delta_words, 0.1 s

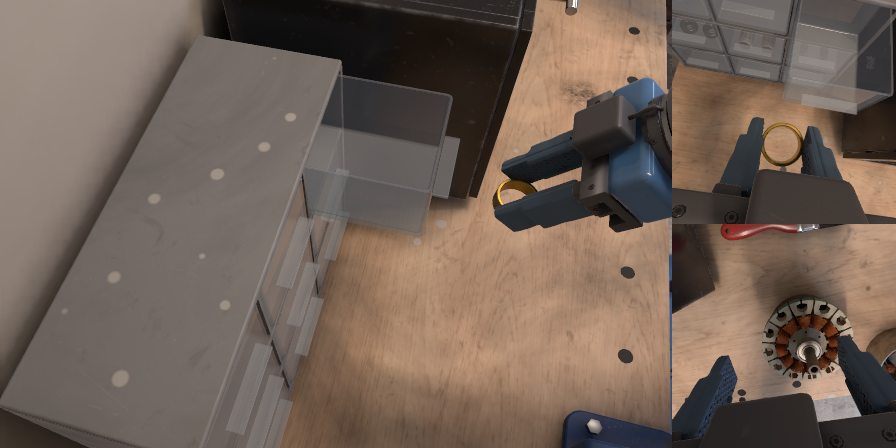R 374 573 969, 0 100 0, 26 0 97, 94. L 144 424 274, -62 76 17, 26 0 97, 37. Camera 737, -2 87 50, 100 3 0

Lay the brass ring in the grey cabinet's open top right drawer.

R right 0 L left 24 up 21 away 25 tipright 1 close 10
